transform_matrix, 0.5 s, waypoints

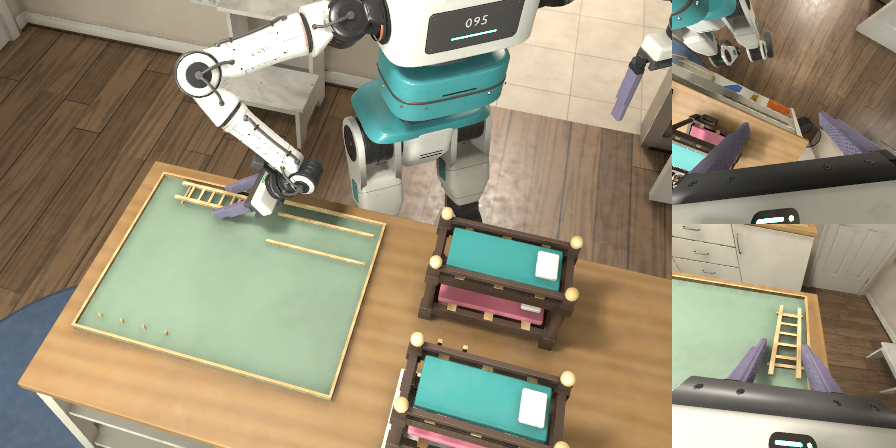R 103 -547 24, -45 -65 -61, -82 57 0, 64. L 380 280 333, 0 0 -100, 0 100 0, 128. Base. Camera 1118 -606 1235, -57 19 -80, 31 95 0
right matrix: -0.346 -0.822 -0.452 0.103 -0.503 0.570 -0.650 -0.547 0.792 0.002 -0.610 0.024; gripper: 0.064
left matrix: -1.000 0.000 0.000 0.380 0.000 1.000 0.000 0.280 0.000 0.000 -1.000 0.333; gripper: 0.128
base: 0.000 0.000 0.000

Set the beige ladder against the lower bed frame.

right matrix: -0.347 -0.822 -0.452 0.106 -0.504 0.569 -0.650 -0.546 0.791 0.002 -0.611 0.034; gripper: 0.039
